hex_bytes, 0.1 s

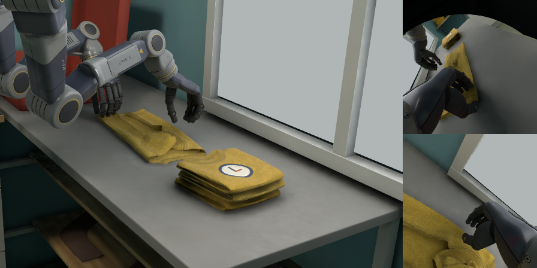R -30 470 1490, 0 100 0, 84 0 54, 23, tips 15 28 124, 21 66 125, 4 66 125, -12 67 122, -28 68 109. L -264 499 1604, 6 99 -9, -56 11 82, 36, tips 15 -22 124, 21 -72 126, 4 -73 126, -12 -73 122, -28 -75 109. Base. Camera 527, 2 33 95, 100 -5 0

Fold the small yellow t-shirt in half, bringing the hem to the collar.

84E8077EF8017FE799B7580080080080080080080080D80080080C8007FB80C8007FC8008058008008009FD800800800800800800800800800800800800800800800800800800
